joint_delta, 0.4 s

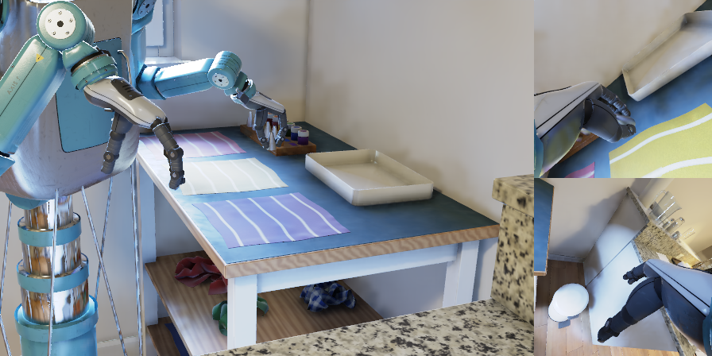R joints 24 31 -8 142 29 -114 31, 401 -250 214, 0 0 -100, 100 0 0, 96, tips 15 -12 123, 21 106 124, 4 106 125. L joints -28 29 24 135 3 -81 56, 298 476 75, 6 8 -100, -61 -79 -10, 17, tips 15 -29 124, 21 -61 125, 4 -62 126. Torso joints 336. Base. Camera 928 -1029 508, -37 88 -31, 92 40 2

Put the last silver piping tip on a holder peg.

R500500499500499500500500 L434538644405632615435485t501490497i500506498m500504498
